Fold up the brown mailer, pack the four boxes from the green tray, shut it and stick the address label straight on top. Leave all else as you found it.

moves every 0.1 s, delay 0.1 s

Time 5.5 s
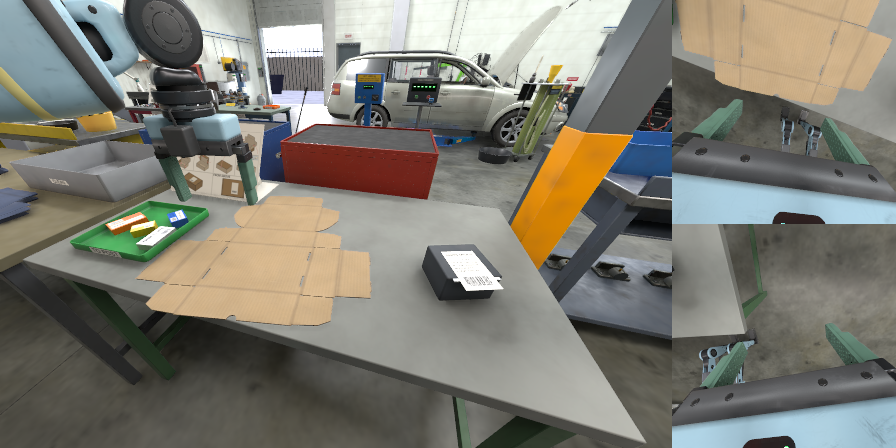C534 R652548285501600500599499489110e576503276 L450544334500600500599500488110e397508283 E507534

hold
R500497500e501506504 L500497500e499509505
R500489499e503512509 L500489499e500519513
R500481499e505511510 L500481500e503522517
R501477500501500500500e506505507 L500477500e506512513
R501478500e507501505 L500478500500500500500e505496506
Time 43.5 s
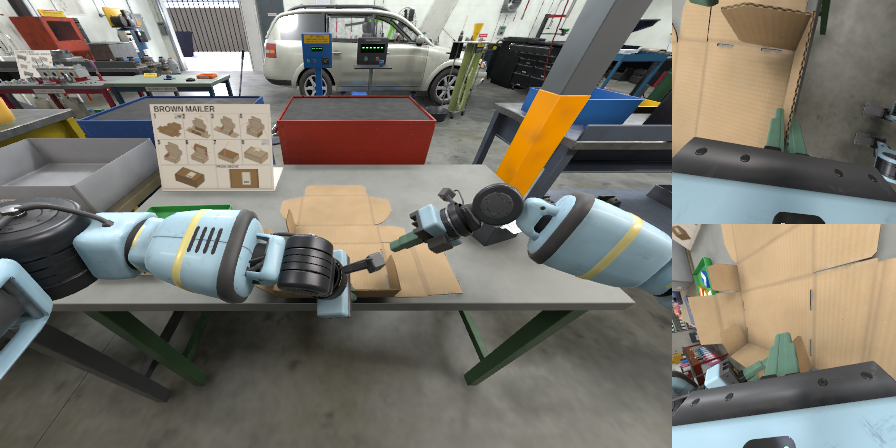C541 R536594342433572519574565517000e622558272 L509608317535588533500535406002e414547295 E500541

R538493540 L498490497499500493500
R537496540 L498491498499500494500
R535501539 L499491497499500494500
R524514532 L499491497499500494500
R511528523 L498492497499500494500
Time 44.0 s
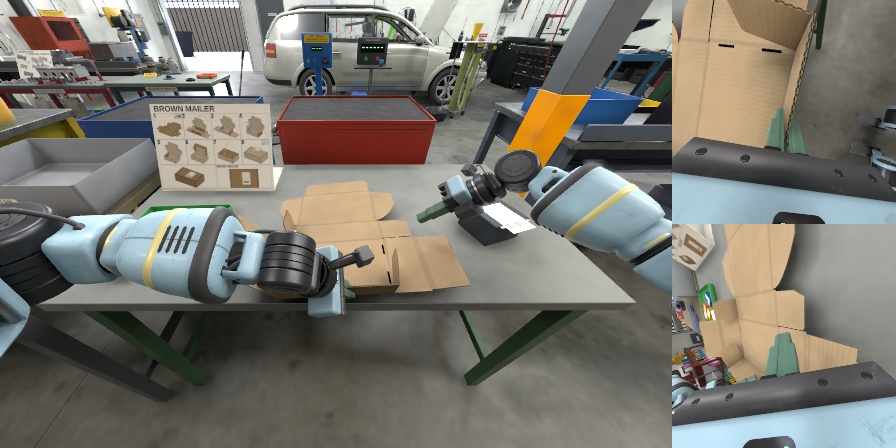C541 R556591363433572519574565517000e616556279 L508603315544584532503535406002e408547293 E500541

R499536513 L498495498
R490535504e489513504 L500498499
R480526500e491510504
R474511500e492504504
R477488500
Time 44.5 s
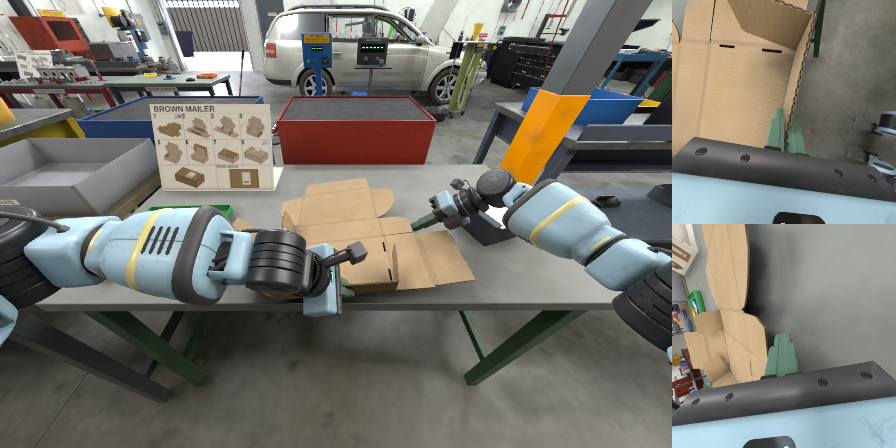C541 R554607369433572519574565517000e607563283 L507601315548582532505534406002e405548291 E500541

R483468500
R483463500 L501503499500500500500
R478471500 L502507500499500503500
R470485500 L502511500499500506500
R464498500 L503512500499501508500
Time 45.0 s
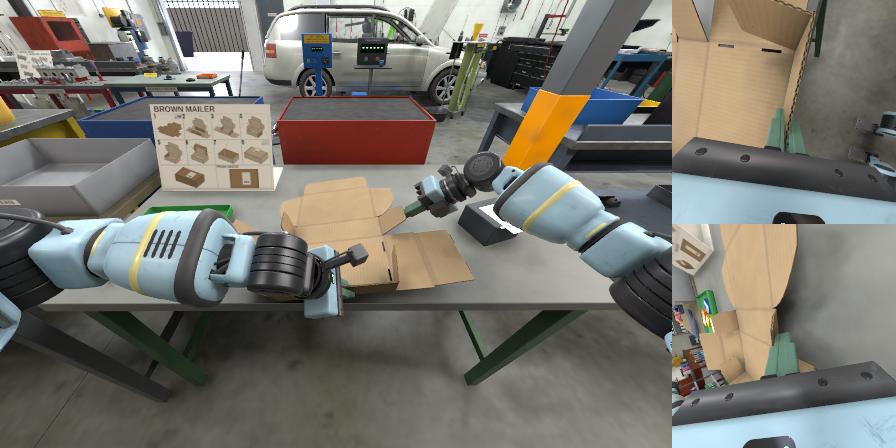C541 R543595369433572519575564517000e605558286 L508602315547582533505534406002e406548292 E500541

R461512500e482503509 L503513499499501509500
R462522500 L503512499499501508500
R467528500 L502509500500501505500
R472530500 L501506500500501502500
R480528499
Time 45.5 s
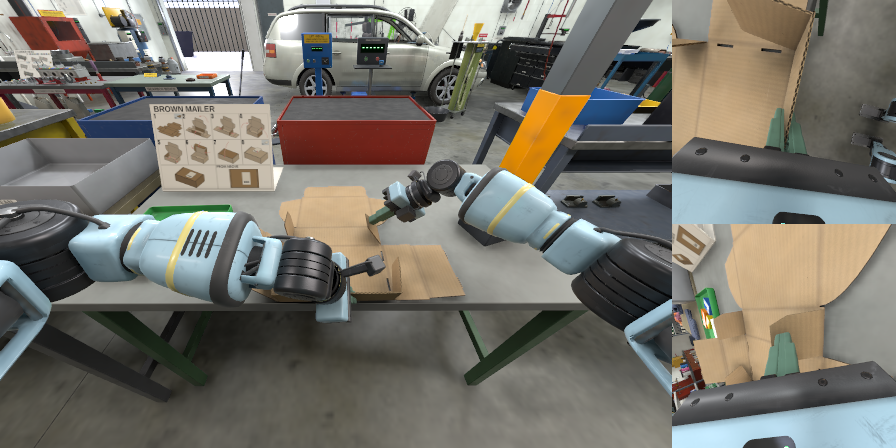C541 R524602369433572519574564517000e595560290 L509608315534588533500535406002e414548295 E500541

R487524500 L500501500499500500500
R494515500
hold
hold
R501500498
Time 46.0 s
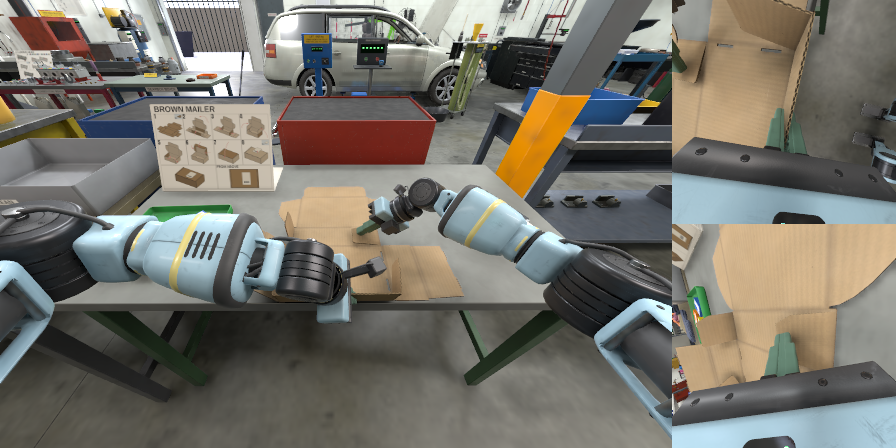C541 R517611370433572520574565518000e590565291 L509609315534588533500535406002e415548295 E500541

R506480492e516487498 L500497499499501498500
R513459484 L499494500499501495500
R524454475 L499490500499500493500
R533467467 L498491499499500494500
R540478462 L498491500499500494500
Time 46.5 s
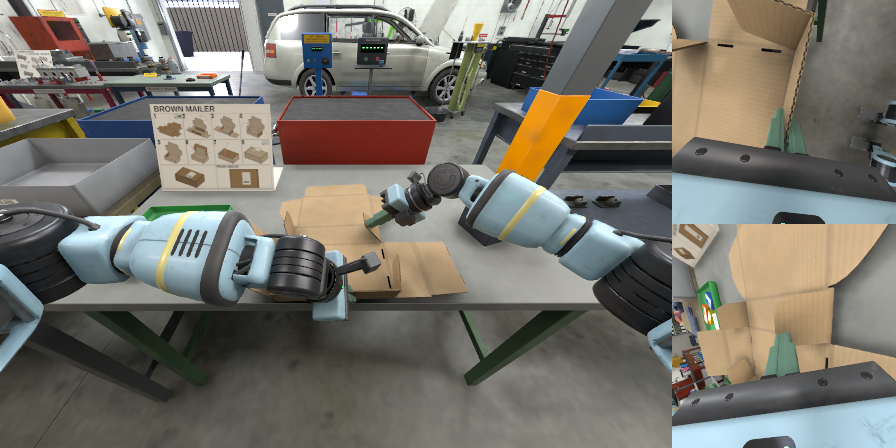C541 R525596361433572520575564517000e602559287 L509606315539586532502535406002e412548294 E500541

R543484461e549491465 L499491501500500493500
R548490464e544493463 L498491500500500493500
R553493470e539494462 L498492499499500494500
R556497477e533495463 L499495500
R558499481 L500498500
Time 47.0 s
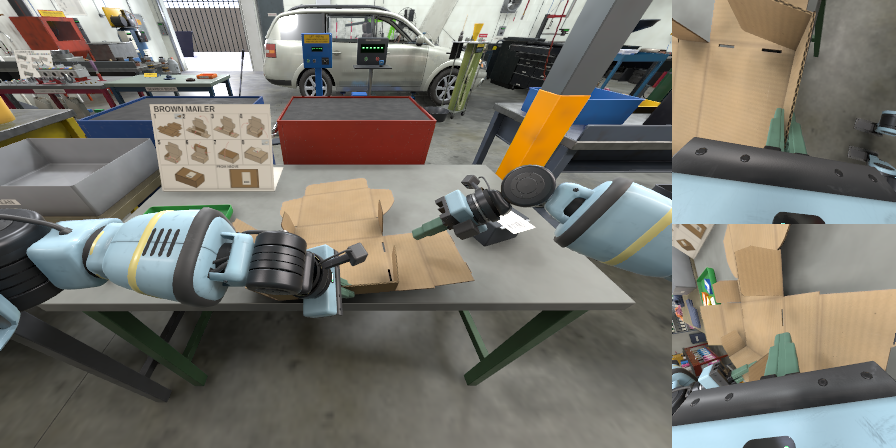C541 R550589343433572520574565517000e626554269 L507601314548582532505534406002e405548291 E500541

R558499482
R556501483
R545511486
R532523489
R512535494
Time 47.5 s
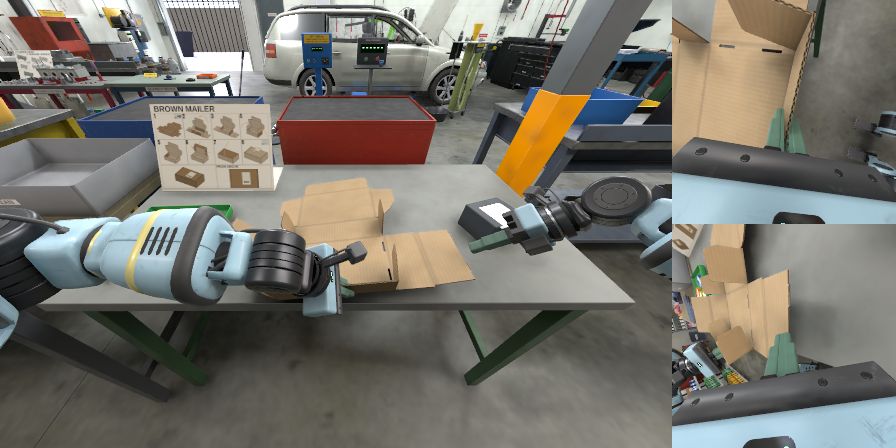C541 R577592334433571520574565517000e638553251 L507601315548582532505534406002e405548291 E500541

R495540498e498509501
R479531500e495507508
R472512501
R474484500
R481460500 L500501500
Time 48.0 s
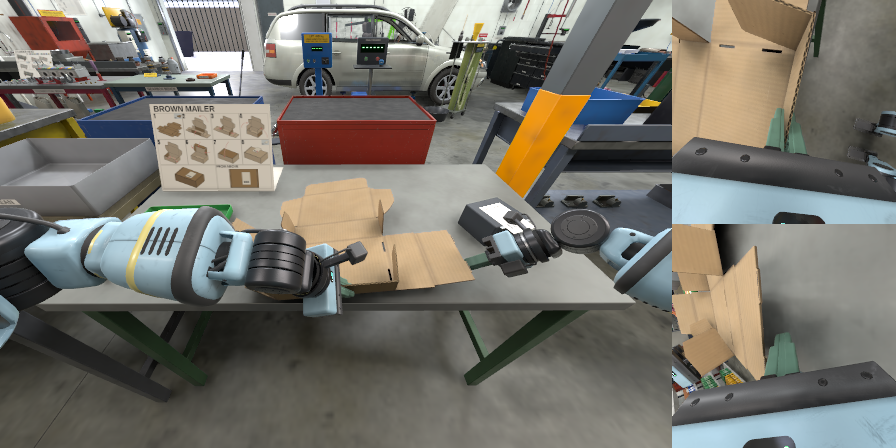C541 R570606333433572519574565517000e637557251 L507601314547582532505534406002e405548291 E500541

R476453500 L501504500500500501500
R466460500 L502508500500500504500
R455474500 L503510500499500505500
R449486500e485496525 L502509500499500505500e511496504
R446494500e482497527 L502509500499500505500
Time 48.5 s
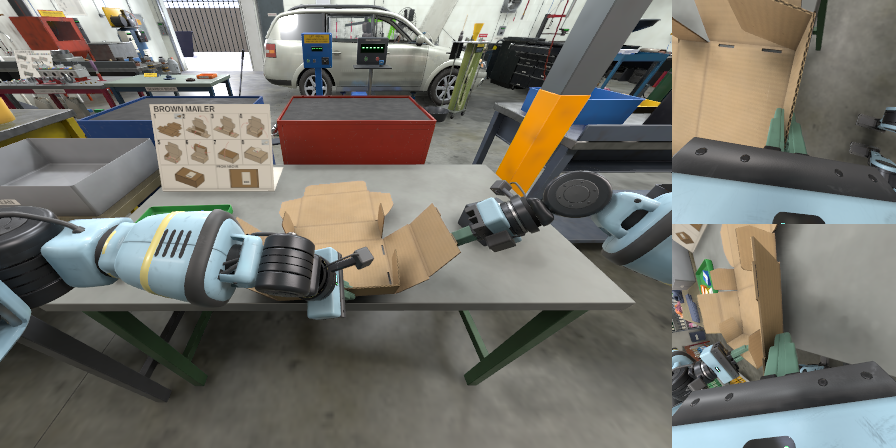C541 R553586333433572519574565517000e634553258 L508604315542584533504535406002e408549293 E500541

R444497500e478498530 L503509499499501505500
R445502499 L503509499499501504500
R449504500 L503508499499500504500
R468503500 L502506499
R488500500 L501503499499501501500
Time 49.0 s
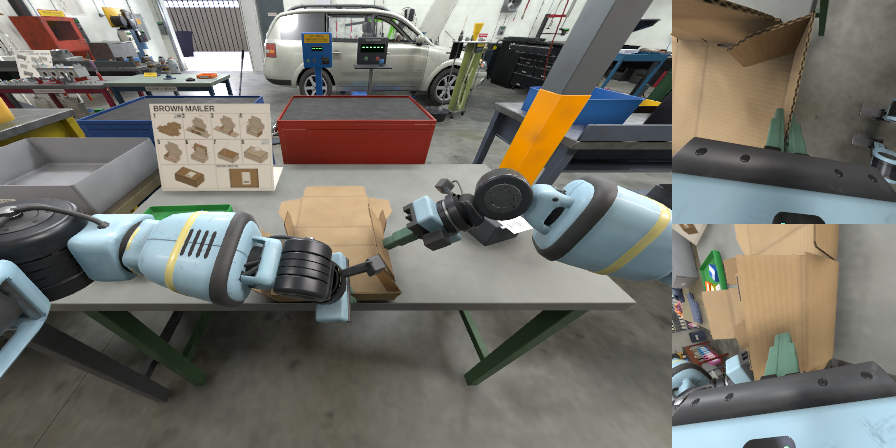C541 R525586333433572519574564517000e623552273 L509608315534588533501535406002e414547295 E500541

R499499500
hold
L501501500
R502497500
R512481500
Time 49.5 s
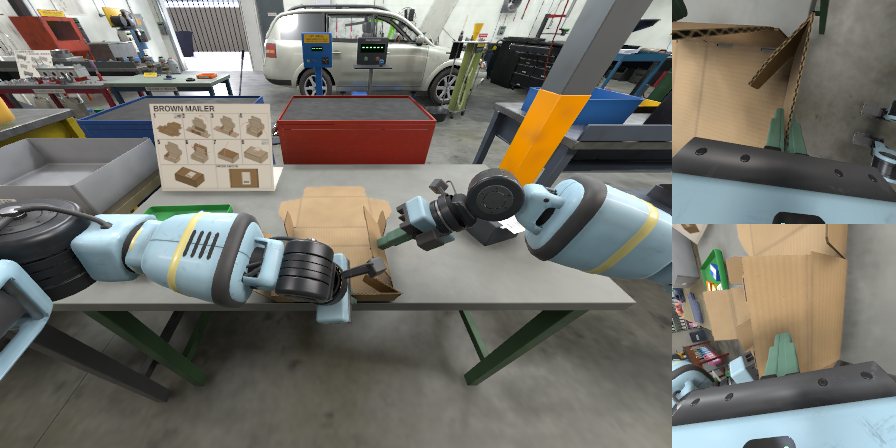C541 R524586333433572519574565517000e621553274 L509608315534588533500535406002e415547295 E500541

R523464502501499499540
R527463508503493495540
R522472514505485491540 L501501500498501500500
R512487518506480488540e482485518 L500501501494500500500
R505500520508477486540 L500501502490500500500
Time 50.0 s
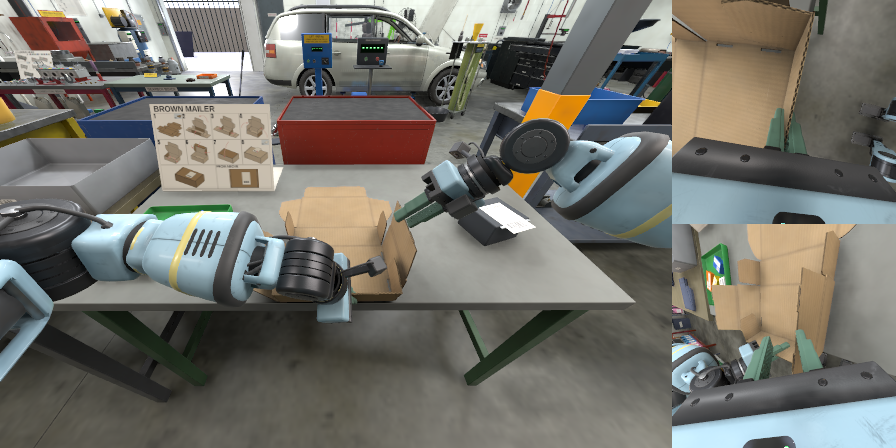C541 R535571337437577514576557532040e622547274 L509608315534589532500534406002e415548295 E500541

R501509522509477484540 L500501502487501500500
R499514524509477484539 L501502500486502500500
R497513523508476485500 L500501502487501500500
R498512521508477485500 L499501502488501500500
R499511521509477485500 L499501502488500500500
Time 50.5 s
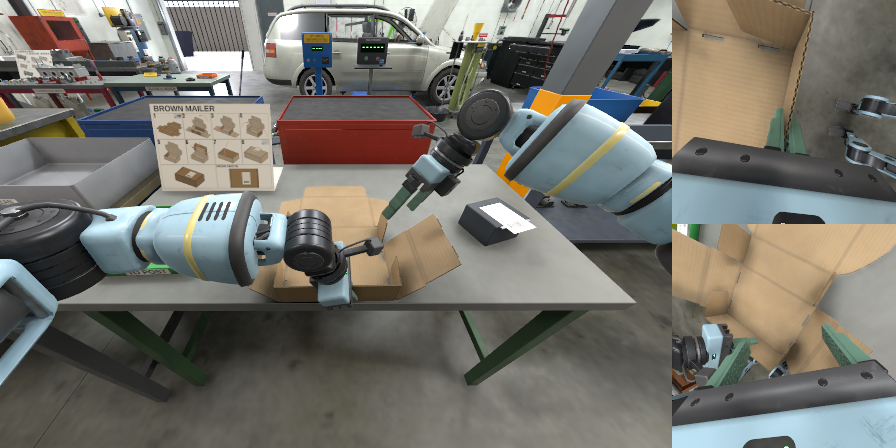C541 R535575348457590503566529570100e607542286 L509608316535593512500513401002e415548295 E500541

R499510521509477485500 L500501502488500500500
R498511521509477485500e469490513 L500501501492500500500e505500501
R498511521509477485500e469490511
R498512521509477486500e470494510
R498516521508477486500
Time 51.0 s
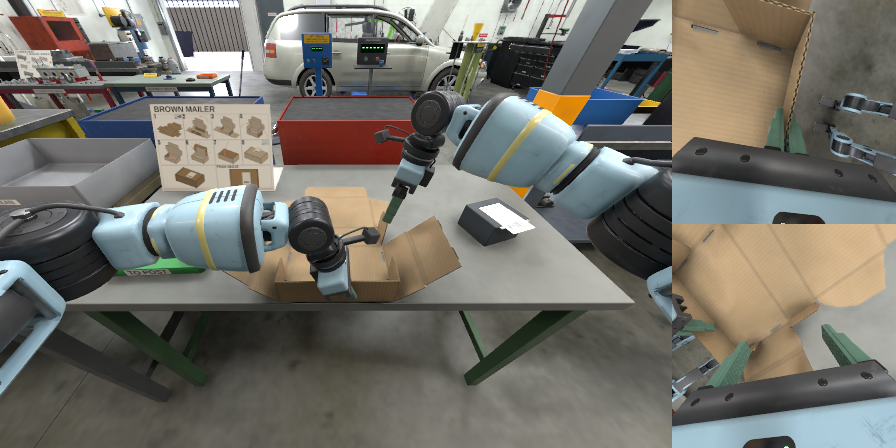C541 R534581359482598505534501594100e590538294 L509609317535594500500500400002e417549295 E500541

R499523520508479486500
R499529517507481488500
R499535511505487492500
R500537505503494496500
R501539502
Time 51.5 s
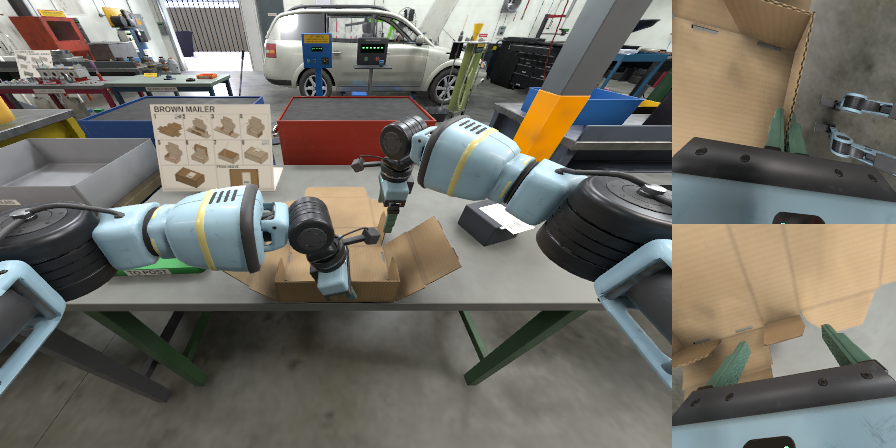C541 R534595368500599513500487599100e578541297 L509608317535594500500501400002e417549295 E500541

R500536500e500516500
R499523500e499508500
hold
R500500500
hold
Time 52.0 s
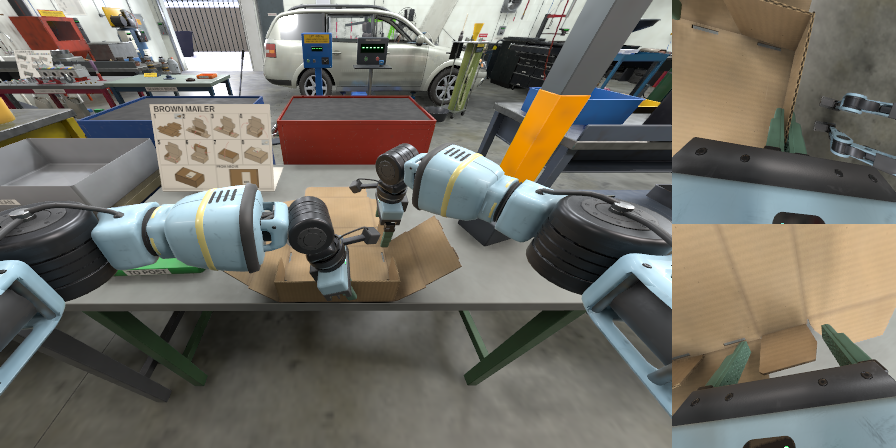C541 R534607368500599514500486599100e577548297 L509608317535594500500500400002e417549295 E500541

hold
hold
hold
R500500499
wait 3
R500499495 L500504500
R500498490 L500506501
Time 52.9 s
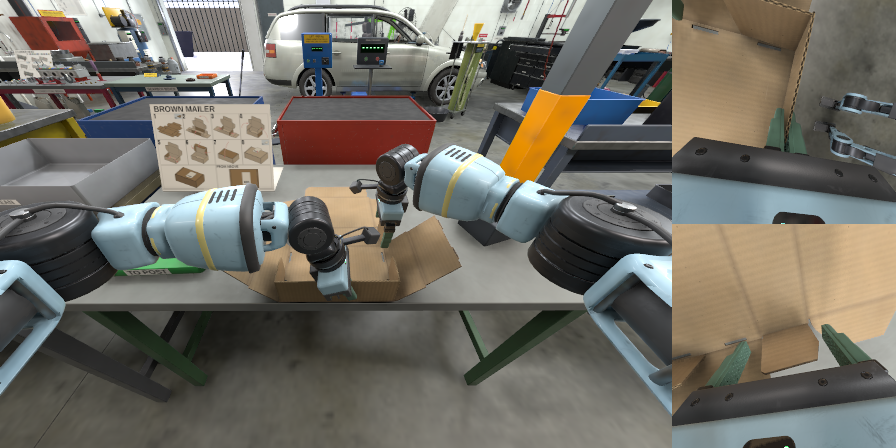C541 R534607368500599514500486599100e578548297 L509608317535594500500500400002e417549295 E500541

R500494490500499500500 L500506501499499501500
R500490491
R500488490498500500500 L500506502
R499486487497500500500 L500506502500498501500
R498487484496500500500
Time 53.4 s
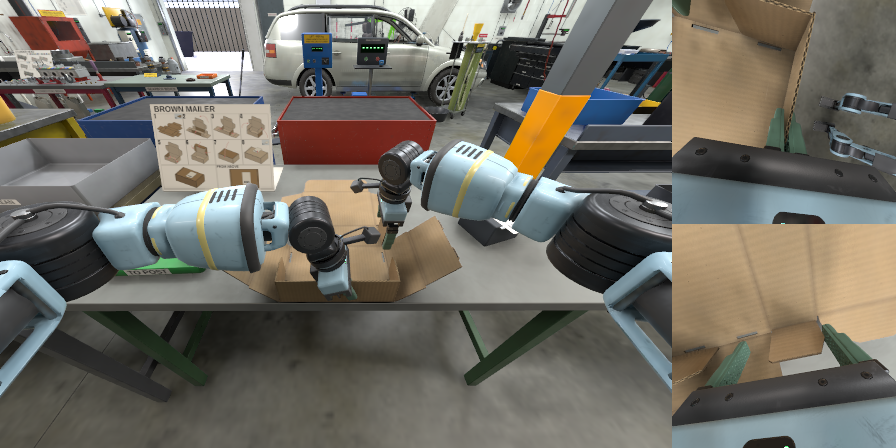C541 R534603363500599514499486599102e583546296 L509608317535594500500500400002e417549296 E500541

R499489481495500500500
R499492479494500500500
R499494478495500500500
R499497478495500500500
R499499478495500500500
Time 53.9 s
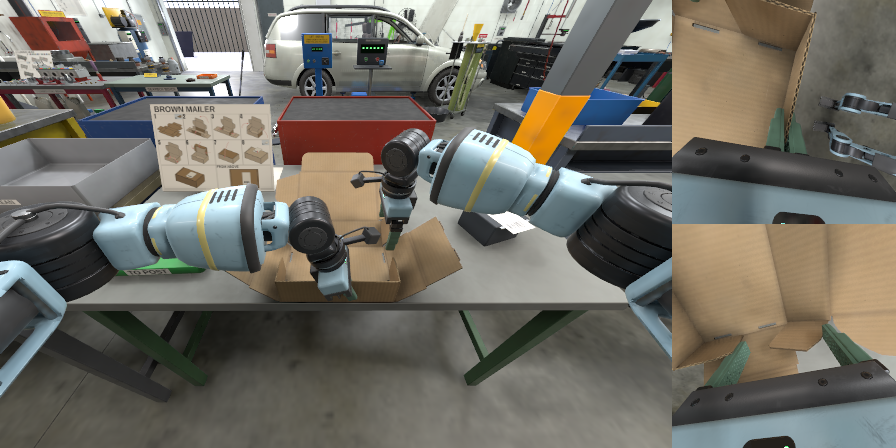C541 R533596354500600510500490600102e588542295 L509608317535594500500500400002e417549296 E500541

R500502478495500500500e509497497
R500504479495500500500
R500506482 L500506502500499501500
R500508484
R500509486
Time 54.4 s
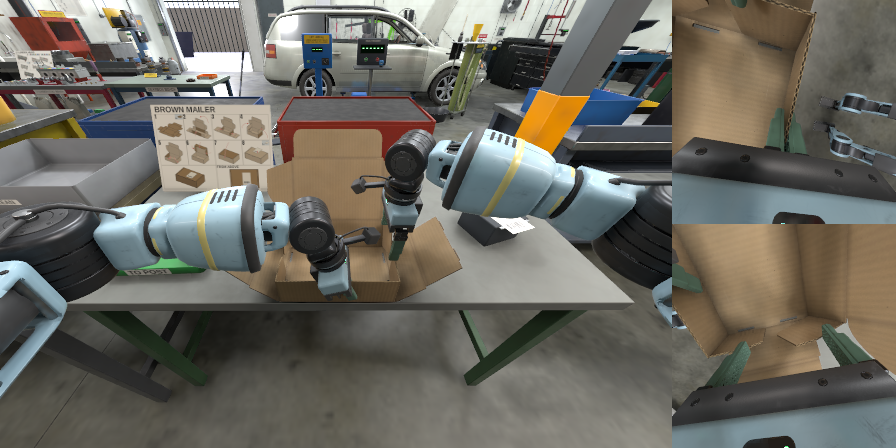C541 R533594345500600507500493600101e593541293 L509608317535594500500500400002e417549296 E500541

R500510488
R500510491
R501510493497499500493 L500505502
R501510495 L500504502
R501510499498500500485 L500503501500500501500
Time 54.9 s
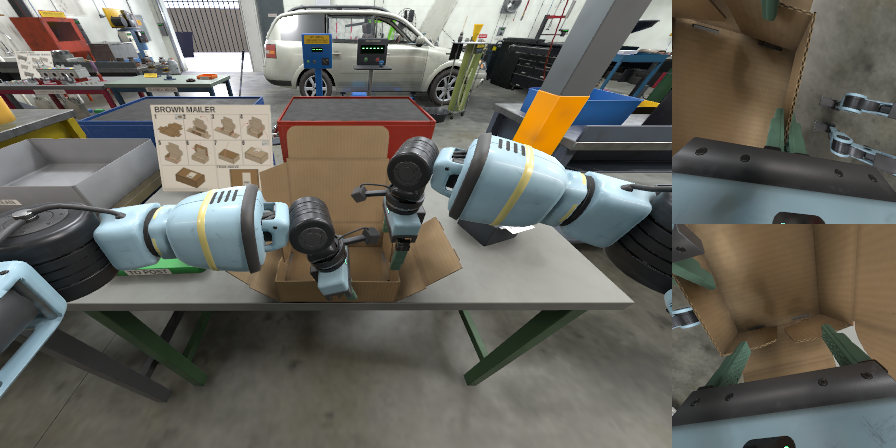C541 R533596339500600506499494600095e596542292 L509608317535594500500500400002e417549296 E500541

R501511499 L500502501
R502511503501500500488
R502511503501500500500 L500501501
R502511505
hold
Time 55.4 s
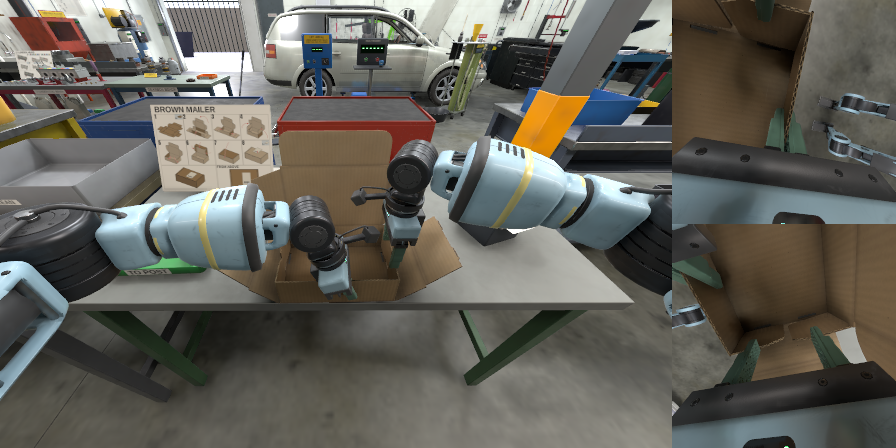C541 R532596338500600504499496600071e596542292 L509608317535594499501499400002e417549296 E500541

R502511505
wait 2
L500501502500500500500
hold
L500501501
hold
L500501502500500500500
hold
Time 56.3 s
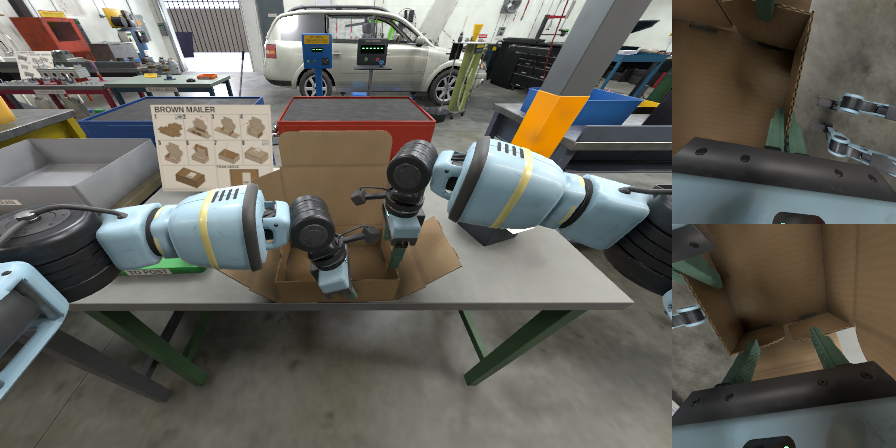C541 R532596338500600504499496600071e596542292 L509608317535594499501498400002e417549296 E500541

hold
hold
L500501502500500500500
hold
hold
hold
L500501501500500500528
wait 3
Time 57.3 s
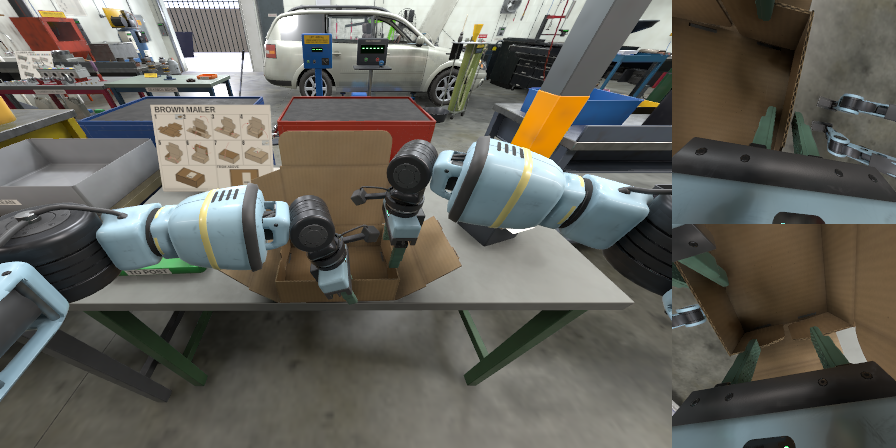C541 R532596338500600504499496600071e596542292 L509609317535594499501498400030e417550296 E500541

L500498502
L493481501502501501500
L484460500502501501539
R502511503 L475452499501497500500
L468456499499492500500e470475489
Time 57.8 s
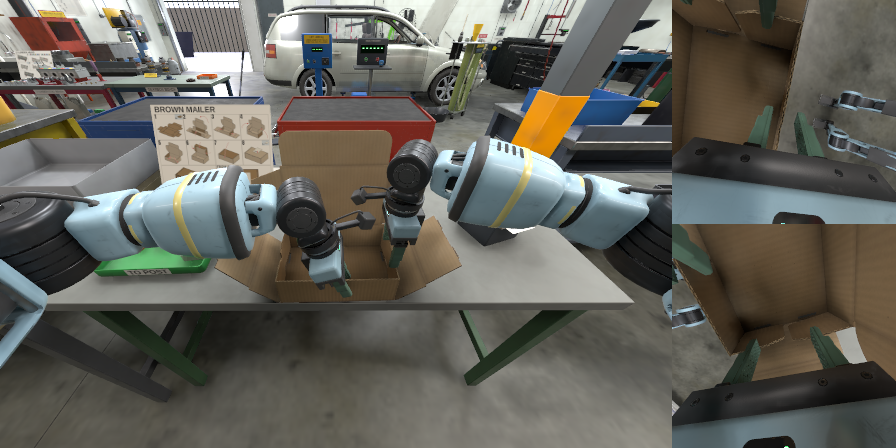C541 R532596338500600504499496600071e596542292 L505597317534594501501501400039e414545295 E500541

L458467498499485500500e462477483
L450477496499479501500e455483477
L446483495499475501500e455487473
L446484495499474501500e456491470
L446484496499474500500e460492467
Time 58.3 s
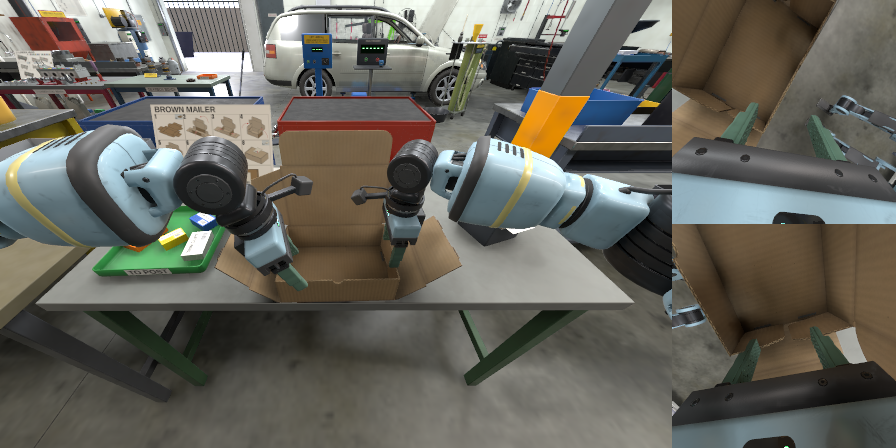C541 R533596338500600504499496600070e596542292 L480581314532594512535500407069e393534285 E500541

L446485497499474500500e463492465
L448488502499473501500
L452495507498472501500
L455498512499471501500
L458501515499471501500
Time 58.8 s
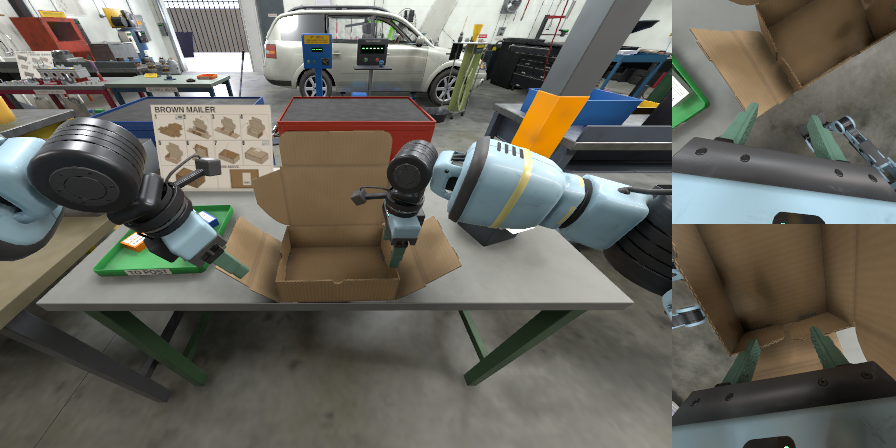C541 R533597338500600504499496600070e596543292 L452576314522594524577499436069e374532267 E500541

L459502517499471501500
L459503518499471501500e492498487
L459505519499471501500
L461508521499472501500
L473521527499479501500
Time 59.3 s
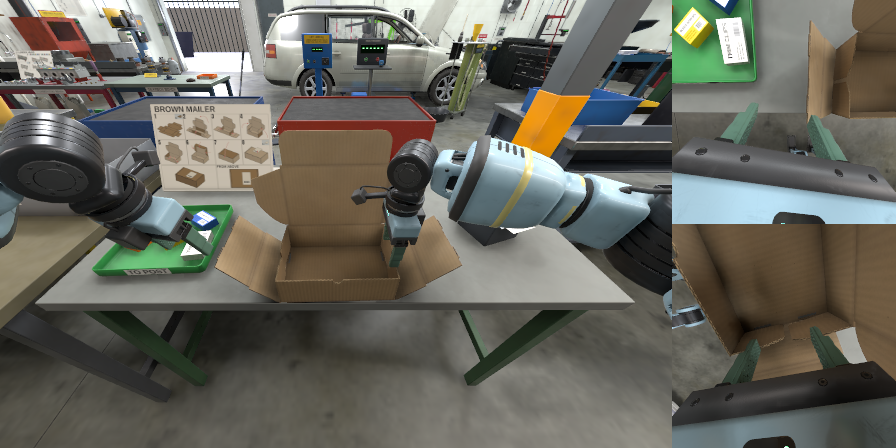C541 R533596338500600504499496600070e596542292 L430576323506595531599499485069e368532259 E500541

L486535533500488501500
L497544536500495501500
L503544534
L504530523e510508514
L503512509
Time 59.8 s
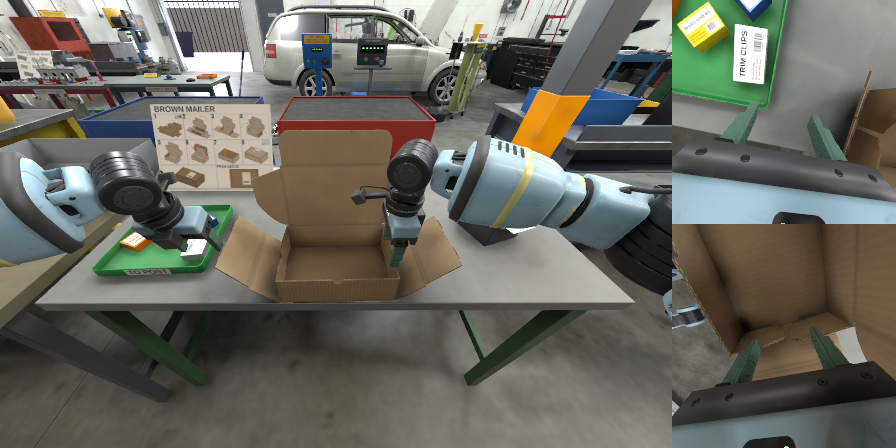C541 R533596338500600504499496600070e596542292 L424595339499595530600500502069e372539266 E500541

hold
hold
hold
L501501502
L504500502
L512497503500500499500
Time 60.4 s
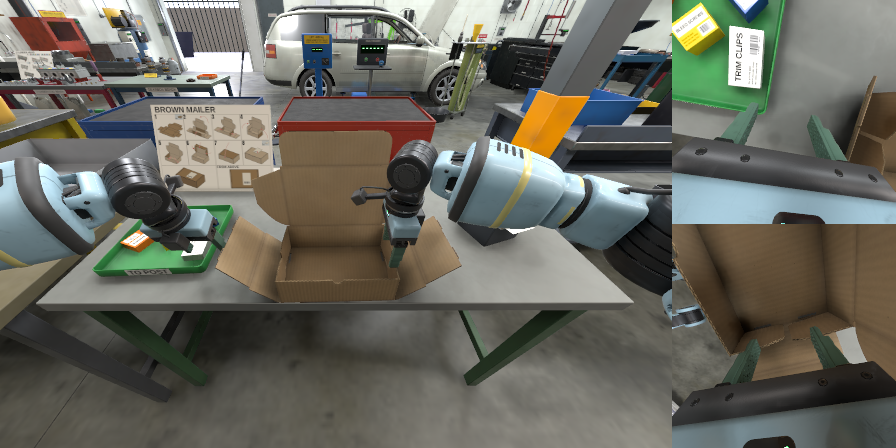C541 R533597338500600504499496600070e596543292 L425597340499595531600500501069e373539268 E500541

L520491503
L525482503500499500500
L530475502
L531476502e517486516
L532480502e518486516
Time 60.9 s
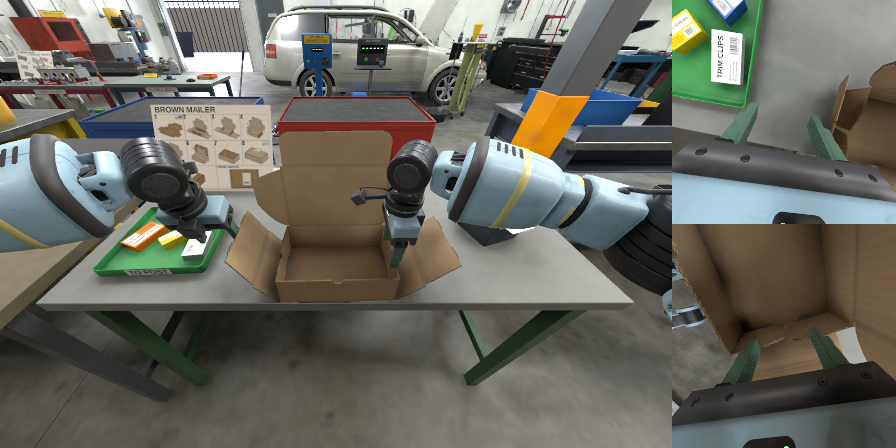C541 R533597338500600504499496600070e596543292 L437588341500595531600500502069e378537273 E500541

L534483502e521489517
L535487502e522492517
L535491502e522493516
L534496502e522495515
L534501502e523498515
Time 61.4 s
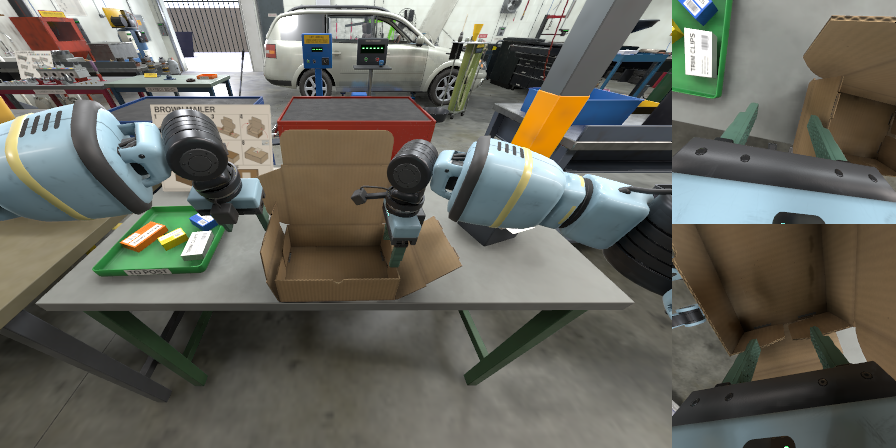C541 R533597338500600504499496600070e596543292 L455580341500595531600500502069e389531282 E500541

L531507502e522502514
L528513502e520503512
L524517502
L521522502
L517525502
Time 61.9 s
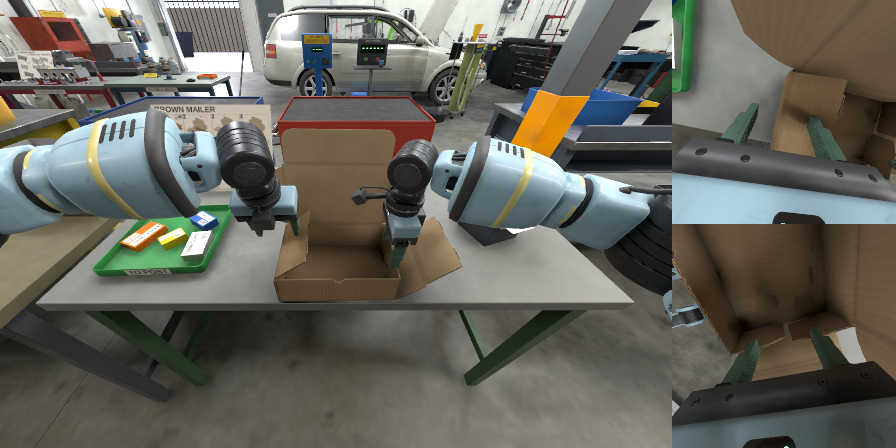C541 R533596338500600504499496600070e596542292 L469585341499595531600500503069e401531289 E500541

L511529501
L506530501
L503529501500501501500
R502510503500500500500 L501528501500501503500e506508503
R502508503497500500500 L499527501499500504500
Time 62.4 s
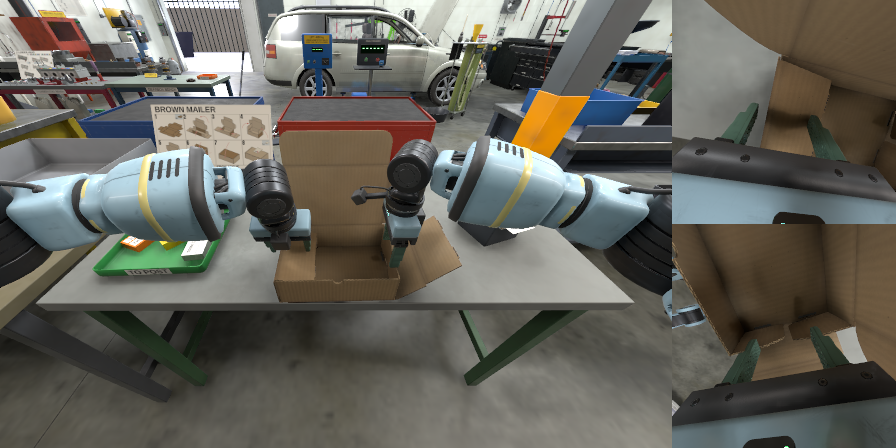C541 R533596338500600504499496600071e596542292 L474599342499595532600501502069e405538292 E500541

R502506503494500500500 L497524501499500505494
R502504503492500499500 L495522501499500506500
R501504502493500500500 L494518501500500506485
L493515501500500506500
L494510501500500505500
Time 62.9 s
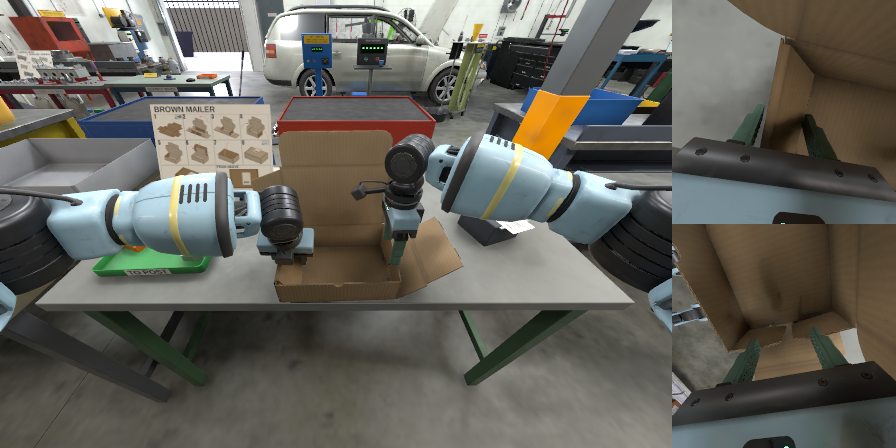C541 R533596339500600494499506600069e593542293 L472610341490594531599510502054e409542293 E500541

hold
L498502501499500501460
L498501501500500499460
L499500501500500497460
L499501500500500495500
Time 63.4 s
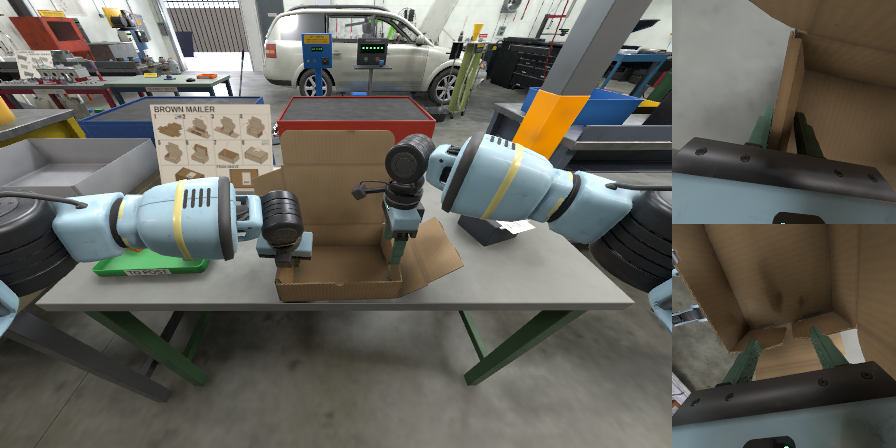C541 R533596339500600495499505600070e593543293 L470611341489594531599511502022e409543293 E500541

L500502500500500494500
L498503500500500495500
L497501500500500496500
L498499500500500496500
L500498500500500496500
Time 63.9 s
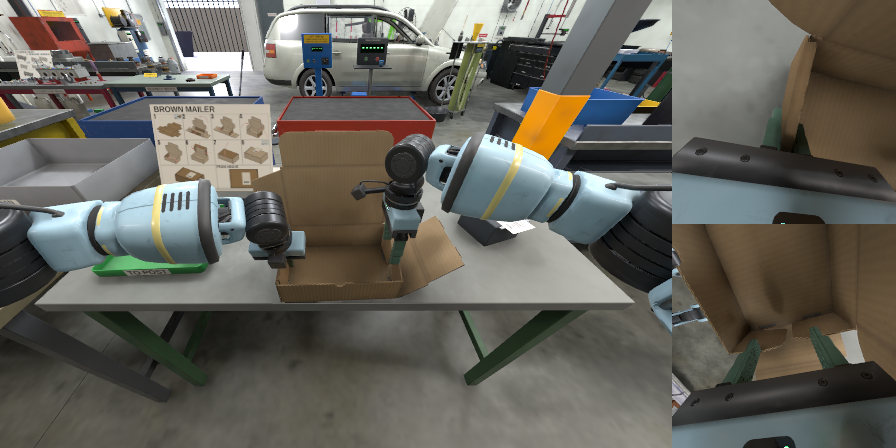C541 R533596339500600495499505600070e593543293 L469612341499595531600500502008e403545291 E500541

hold
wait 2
L499502501500501500500
L497504501500501503510
L496506501502501504506
L496505503506501503500e500498500
